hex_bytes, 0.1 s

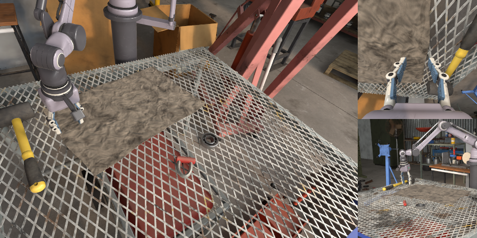R -268 490 416, -10 99 10, -70 0 -71, 55. Camera 553, 10 72 69, 99 -13 0

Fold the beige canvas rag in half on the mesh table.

81C8098747FD8098007A8
